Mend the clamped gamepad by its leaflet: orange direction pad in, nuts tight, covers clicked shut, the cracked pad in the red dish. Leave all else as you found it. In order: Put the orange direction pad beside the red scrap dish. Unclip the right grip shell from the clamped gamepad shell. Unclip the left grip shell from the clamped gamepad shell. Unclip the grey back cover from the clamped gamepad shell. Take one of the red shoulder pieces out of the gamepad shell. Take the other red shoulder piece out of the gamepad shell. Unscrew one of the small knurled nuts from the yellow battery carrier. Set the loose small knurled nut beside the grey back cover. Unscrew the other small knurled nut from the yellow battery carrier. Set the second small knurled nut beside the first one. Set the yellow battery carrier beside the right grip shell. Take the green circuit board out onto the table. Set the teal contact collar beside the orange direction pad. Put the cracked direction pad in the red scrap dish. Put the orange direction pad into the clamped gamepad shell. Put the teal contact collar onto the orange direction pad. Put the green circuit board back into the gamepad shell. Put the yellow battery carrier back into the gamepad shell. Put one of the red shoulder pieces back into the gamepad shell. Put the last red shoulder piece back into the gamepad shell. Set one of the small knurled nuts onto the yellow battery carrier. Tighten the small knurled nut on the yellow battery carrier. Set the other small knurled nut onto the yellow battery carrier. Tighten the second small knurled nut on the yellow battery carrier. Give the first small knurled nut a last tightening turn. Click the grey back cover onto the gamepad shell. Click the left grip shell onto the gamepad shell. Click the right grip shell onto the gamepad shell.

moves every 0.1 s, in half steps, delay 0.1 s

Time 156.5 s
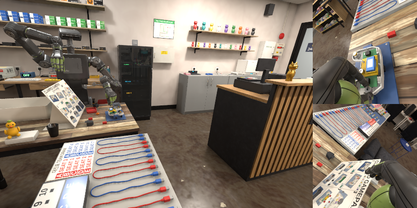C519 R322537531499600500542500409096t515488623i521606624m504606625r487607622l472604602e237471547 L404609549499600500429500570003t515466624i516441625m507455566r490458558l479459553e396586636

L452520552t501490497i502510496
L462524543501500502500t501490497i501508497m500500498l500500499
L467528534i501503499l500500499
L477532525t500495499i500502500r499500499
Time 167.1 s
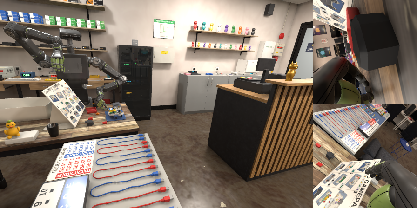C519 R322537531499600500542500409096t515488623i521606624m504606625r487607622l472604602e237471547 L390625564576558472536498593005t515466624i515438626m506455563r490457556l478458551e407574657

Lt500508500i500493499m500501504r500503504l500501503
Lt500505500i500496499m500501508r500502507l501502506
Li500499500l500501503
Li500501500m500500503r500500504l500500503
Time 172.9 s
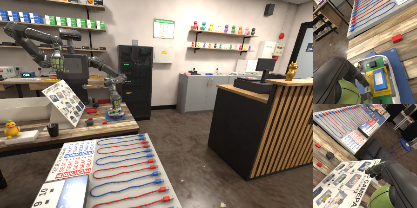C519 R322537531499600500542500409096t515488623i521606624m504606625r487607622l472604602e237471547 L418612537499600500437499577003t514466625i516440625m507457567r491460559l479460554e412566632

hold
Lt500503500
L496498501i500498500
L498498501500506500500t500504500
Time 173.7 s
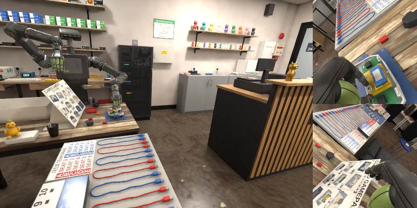C519 R322537531499600500542500409096t515488623i521606624m504606625r487607622l472604602e237471547 L419612538500600501468499595009t515470624i515436625m507456567r491460560l479461554e414563635

L490500497500564500500t501496501i500502501m499500507r500500506l500500505
L493500498500532500500
Lt501495500i500502501
Lt500496500i500505500
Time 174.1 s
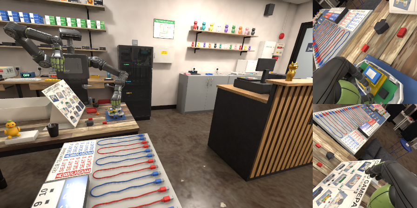C519 R322537531499600500542501409096t515488623i521606624m504606625r487607622l472604602e237471547 L419611537500600501505499600005t515467625i515438625m506457573r491460565l479461559e415559635

Lt501490497i502509497m500500499
Lt502476491i504522491m500500497r499499498l500500498
Lt504471487i505527487r500500497l501500497
Lt504471486i505527486m500500497
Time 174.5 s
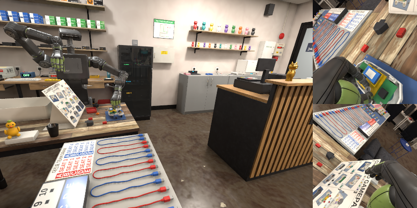C519 R322537531499600500542500409096t515488623i521606624m504606625r487607622l472604602e237471547 L418612537500600501505499600001t514464624i516441625m506456572r490460565l478460558e415559635

L499500503500492500500t505467483i506531483m500500497r500500497l501499498
L498500501500478500500t505468484m500500497r500500497l500500498
L499500503500470500500m500500497l500500498
L499498503500466500500i506530485m500500497r500500497l500500498
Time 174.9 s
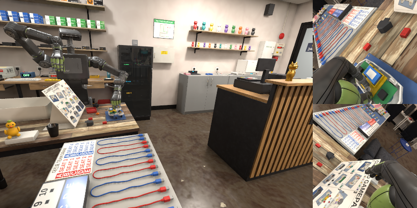C519 R322537531499600500542500409096t515488623i521606624m504606625r487607622l472604602e237471547 L418612537500600501495499600000t513464624i516442625m506456569r490460561l479460555e415560636

L499498503500466500500t507469485i505528486m500500497l500499498
L498498501499466498500t506474488i504524489m500500497r500499497l500499498e499502496
L498500501499466498500t506475489i505523489m500500497l500499498
L498498501500468500500l500499498
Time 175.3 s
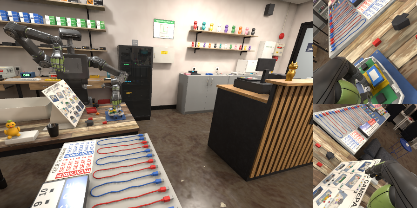C519 R322537531499600500542500409096t515488623i521606624m504606625r487607622l472604602e237471547 L418612537500600500470500596000t514464624i517441625m506456565r490459558l479459553e415560636

L498498501502468499500i504523490m500499498r499499499
L498498501502468499500t504474488i505524489
L496498501500468500500t504472487i505525488r499499499
L496498501500468500500
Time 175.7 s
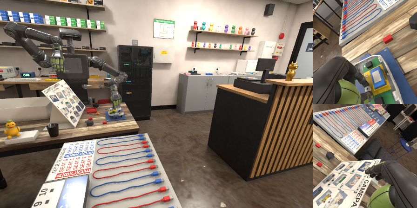C519 R322537531499600500542500409096t515488623i521606624m504606625r487607622l472604602e237471547 L418612537499600501449499586001t516464624i516441625m506455563r490458557l478458551e414562634

L498498501500474500500t502485495i503514495
Lt500501500i500501500
Lt500502500i499498500
Lt500503500i499497500
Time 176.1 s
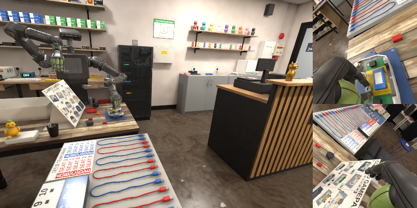C519 R322537531499600500542500409096t515488623i521606624m504606625r487607622l472604602e237471547 L418612537499600501437499577003t515466624i516440625m506455563r490458556l478458551e412564632

hold
hold
L499498503500520500500t500502500i499498500
L505500503502558499500
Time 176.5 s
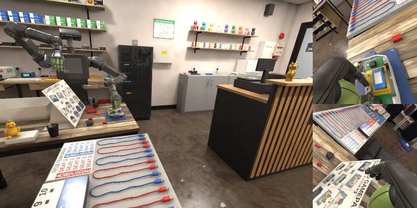C519 R322537531499600500542500409096t515488623i521606624m504606625r487607622l472604602e237471547 L418612537499600501438499579005t515467624i516439625m506455563r490458556l478458551e412564632

L506500504502582499500t500502500i500498500e521466525
L499500503500586500500i500498500
L493500498500578500500t499496500i500501501m500501512r500502510l501503509
L492500496498548501500
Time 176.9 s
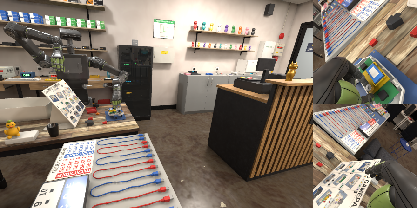C519 R322537531499600500542500409096t515488623i521606624m504606625r487607622l472604602e237471547 L419612538500600502490499599008t516469624i515437624m506455563r490458556l478458551e416559636

L493500498498518501500i500502501
Lt500500501i500504500l500500502
Lt501487496i502513496m500500499r500499499l500499499
Lt503472487i505527487m500500497r500500497l501500497
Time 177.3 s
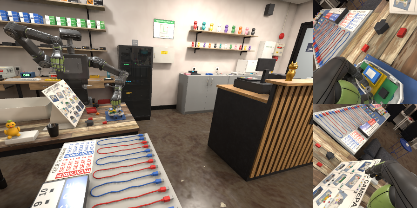C519 R322537531499600500542500409096t515488623i521606624m504606625r487607622l472604602e237471547 L419611537500600500504500600004t515466625i515439626m506456574r490460566l479461560e416558635

L496500501502498499500t505464481i507534481l501500497
L496500501502486499500t505468483i506531483m500500497r500500497l501500497
L496500501500474500500t506465482i506533481m500500497r500500497l501500497
L497500503500468500500i506533482m500500497e501496504
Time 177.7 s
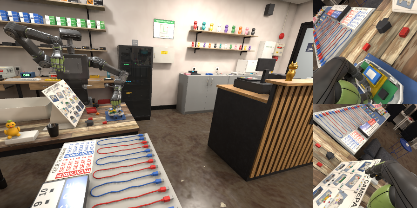C519 R322537531499600500542500409096t515488623i521606624m504606625r487607622l472604602e237471547 L419612537500600501497499600000t513464623i517442625m506456571r490460562l479461556e416558635

L497500503500468500500t508466483i506531483m500500497r500500497l500500498
L499498503500468500500t509468485i505530485m500500497l500500498
L499498503500466500500t509470486i505527486m500500497r500499497l500499498
L499500503500466500500t509472488i505526488m500500497l500499498
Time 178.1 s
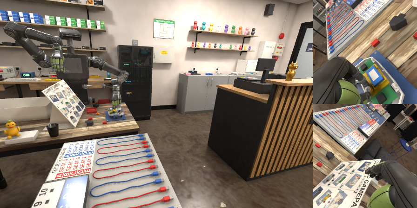C519 R322537531499600500542500409096t515488623i521606624m504606625r487607622l472604602e237471547 L418612537500600500474499597000t513464624i516442625m506456567r490460559l479461554e416558636

L496500501500468500500t507474489i504524489m500500497r500499498
L496500501502468499500t506475489i504523489m500500497r500499498l500499499
L496500501502468499500t504476490i504522490m500499498l500499499
L496500499500466500500r500499499
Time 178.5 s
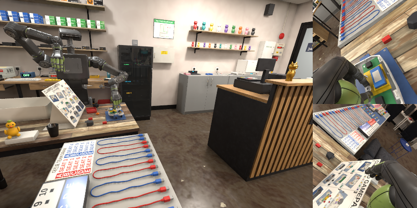C519 R322537531499600500542500409096t515488623i521606624m504606625r487607622l472604602e237471547 L419612537500600501451499587000t515464624i518441625m507456564r490459557l478460552e415560635

L494500500500470500500t504481493i501519492
L494498500500482500500t502493498i500506498
Lt501501500i499499500m500501501r500501500
Lt501503500i498496500
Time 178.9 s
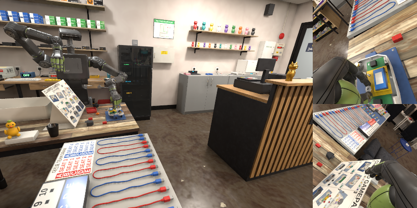C519 R322537531499600500542500409096t515488623i521606624m504606625r487607622l472604602e237471547 L419612538500600501436499577002t514464624i520441625m506455563r490458556l478459551e413563632

Lt502503500i499497500
hold
hold
hold
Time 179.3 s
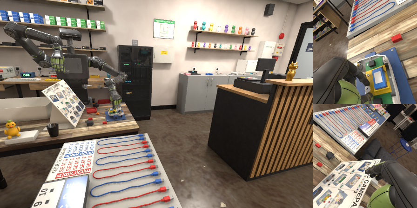C519 R322537531499600500542500409096t515488623i521606624m504606625r487607622l472604602e237471547 L418612537500600501437499577005t514467624i518438625m507456564r490459556l478459551e413563632

L503498503502538499500t501503500i500497500
L508498504503574501500i500496500
L510498503500584500500e519464519
L506498498500580500500e513470502
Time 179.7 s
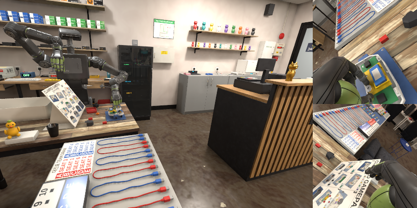C519 R322537531499600500542500409096t515488623i521606624m504606625r487607622l472604602e237471547 L419612538499600502467498594008t515469624i518436625m507456564r490459556l478459551e415560635

L501498497500578500500t500499501i497500501m500501511r500500510l501502508
L495500497500578500500
L491500499500574500500t500497501i498501501
L491500499500546500500t500499500i500501500
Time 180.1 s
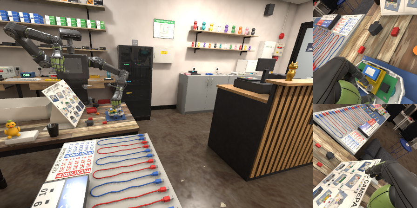C519 R322537531499600500542500409096t515488623i521606624m504606625r487607622l472604602e237471547 L420611537500600501523499597007t515469625i516437625m507457573r490460565l479461558e416556633

L494500502500510500500t500494499i500504499m500499499r500500499
L495500504500470500500t500489496i501510497m500500497r500500497l500499498
L496500506500438500500t501484494i502514495l500500497
L495498504500424500500t502486495i502513496m500500497r500500497e496520527
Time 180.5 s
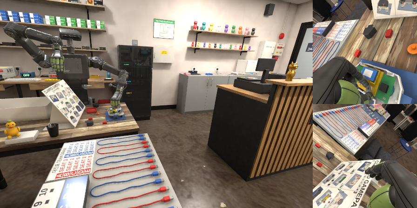C519 R322537531499600500542500409096t515488623i521606624m504606625r487607622l472604602e237471547 L419612537500600501521499598001t514464624i516440625m507457573r490459564l479461558e416556632

L494498502500418500500m500500497r500500497l501500498e479552513
L494496502499412498500m500500497l501499498e468568498
L496496501499404498500t505488496m500500497r500500497l501499498
L496496501500404500500t504491497i502509497
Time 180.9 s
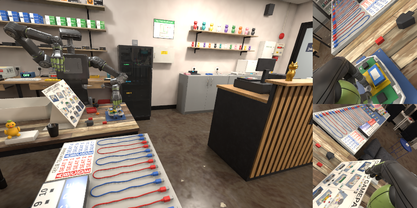C519 R322537531499600500542500409096t515488623i521606624m504606625r487607622l472604602e237471547 L419612537499600501460499592000t513463623i516441625m507457569r490459561l479460555e413564636

L497496503500438500500t501497499i500503499m500500501r500500501l500501500
L499496503499486498500t500501500i500498500l500501501
L503496501502540499500t500503500i500497500
L504498501502580499500i500497500l500500501
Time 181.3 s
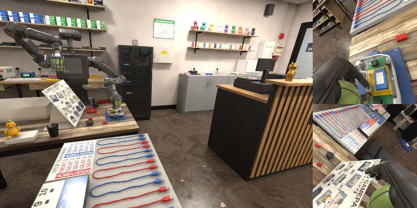C519 R322537531499600500542501409096t515488623i521606624m504606625r487607622l472604602e237471547 L419612538499600501435498576002t513465623i516440625m507457569r491460561l479461555e409570632

L504498499500592500500
L501498497500588500500
L499498496500584500500t502500500m499500504r500500504l500500504e511472490
L495498497500584500500t502495499i500504499m499500503r500500503l500500503
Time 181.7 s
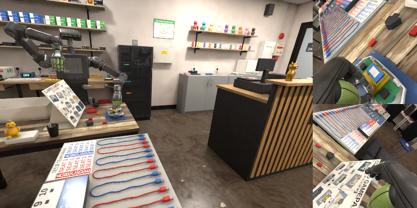C519 R322537531499600500542500409096t515488623i521606624m504606625r487607622l472604602e237471547 L420612537500600502494498600004t513467623i516439624m507456570r491460562l479461556e413564635

L493498498500578500500t503492498i501507498m500500499r499499499l500499499
L492498501498546501500t502488497i501511497r499500497l501500497
L492498503498506501500t502489497i502510497m500500497l501499497
L493498504500462500500m500500497r500500497l501499498
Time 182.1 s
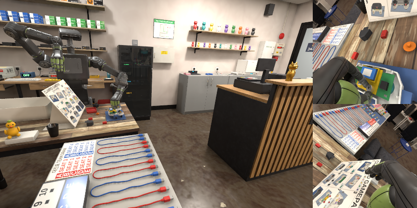C519 R322537531499600500542501409096t515488623i521606624m504606625r487607622l472604602e237471547 L419612536500600501535499593000t514463623i516441624m507457570r490459562l479460556e413561630

L493498504500428500500t503489497i502510497m500500497l500500498e491530530
L491496503500410500500i501511496m500500497r500499497l500500498e472562522
L492496503500402500500t504489496m500500497r500499497l500500498e459572503
L494496502499398498500i501512496m500500497l500499498e459560484
